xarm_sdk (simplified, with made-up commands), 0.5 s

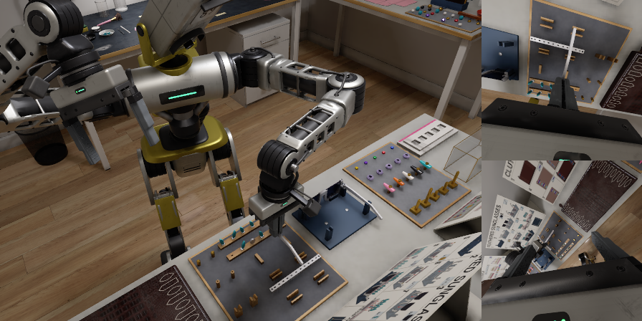R 431 -152 433, 40 19 -90, -36 -87 -34, 110. L 479 109 147, 1 0 -100, 28 -96 1, 3. Base. Camera 935 -95 799, -72 21 -66, 32 94 -5
right.set_servo_cartesian([431.0, -152.2, 432.9, -159.2, -16.4, -28.6])
right.set_gripper_position(850)
left.set_servo_cartesian([478.7, 109.2, 147.1, 179.7, -0.3, 16.4])
left.set_gripper_position(22)
base.move(0.0, 0.0, 0.0)

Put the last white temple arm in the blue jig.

right.set_servo_cartesian([430.5, -152.1, 433.2, -159.2, -16.4, -28.6])
left.set_servo_cartesian([431.2, 228.7, 145.5, 180.1, 0.3, 16.3])
left.set_gripper_position(0)
base.move(-0.1, 0.0, 0.0)
